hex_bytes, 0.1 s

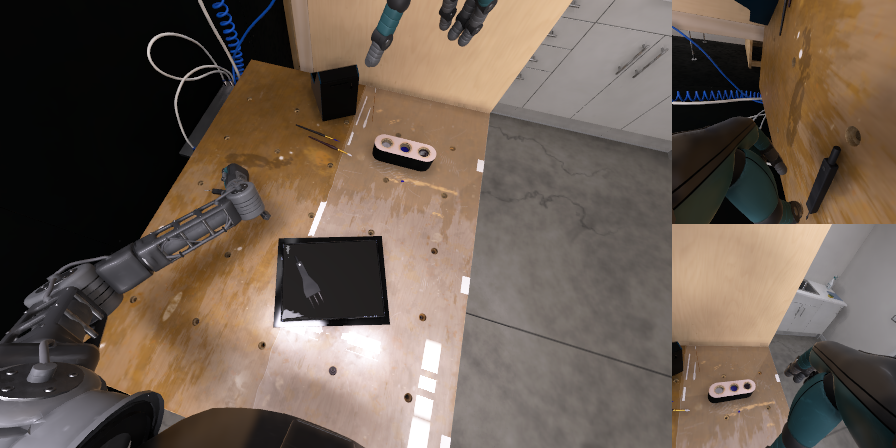R 92 199 311, -10 99 8, 83 4 55, 96, tips 15 -12 123, 21 106 124, 4 106 125, -13 107 122. L -340 698 400, -74 66 10, -14 0 -99, 21, tips 15 -22 124, 15 -72 125, 7 -44 74, -10 -41 66. Camera 758, 0 93 36, 100 0 0

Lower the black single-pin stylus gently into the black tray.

8008008008008008000008008008008008008008008008008008008008347F489E800800800C84800800800800800800800800800800800800
